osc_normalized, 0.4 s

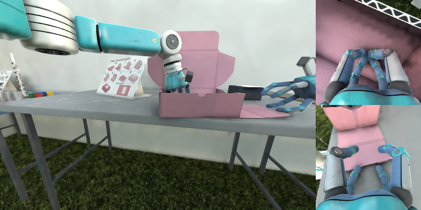R 601 -318 40, 11 86 -50, 66 -44 -61, 58, tips 0 -36 123, 35 0 123, 0 36 123, -35 0 123. L 554 -4 12, 4 -26 -96, -95 29 -11, 1, tips 0 7 118, 6 0 120, 0 -7 120, -5 0 119. Base. Head 10 14. Camera 170 17 118, 95 17 -25, 18 -98 0

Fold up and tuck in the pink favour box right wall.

[-0.001, -0.091, -0.013, -0.044, 0.004, 0.015, 0.09, 0.000, 0.000, 0.000, 0.000, 0.000, 0.000, 0.000, 0.000, 0.000, -0.006, 0.000, -0.003, 0.000, 0.000, 0.000, 0.000, 0.000, 0.000, 1.00, 0.000, 0.000, 0.000, 0.000, 0.000, 0.000, 0.000, 0.000, 0.000, 0.000, 0.000, 0.000, 0.000, 0.000, 0.000, 0.000, 0.000]
